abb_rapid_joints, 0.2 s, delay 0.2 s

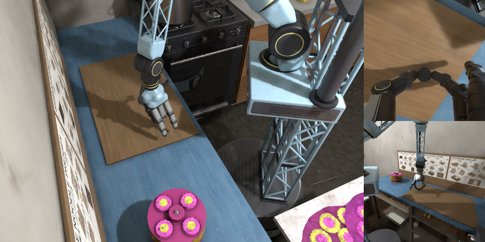R joints 2 41 21 128 -48 19 -82, 539 135 70, 0 0 -100, -79 62 -1, 28, tips 0 -26 176, 30 99 175, 0 25 178, -30 99 175. Torso joints 585. Base. Camera 294 915 947, 11 -66 -75, -99 -15 -1
MoveAbsJ [2.3,41.3,20.9,127.5,-47.9,18.9,-81.8], vmax, fine, tool0;
g_MoveTo 28.1;
Set_thumb [0.0,-26.3,175.7];
Set_index [30.3,98.7,175.3];
Set_middle [0.0,25.1,178.0];
Set_ring [-30.3,98.7,175.3];
Set_torso [585.4];
Set_base [0.0,0.0,0.0];

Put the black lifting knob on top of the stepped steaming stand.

MoveAbsJ [-4.1,39.4,27.3,127.6,-47.2,23.5,-83.1], vmax, fine, tool0;
g_MoveTo 13.1;
Set_thumb [0.0,-20.8,174.6];
Set_index [30.3,98.6,175.4];
Set_middle [0.0,16.3,175.7];
Set_ring [-30.3,98.6,175.4];
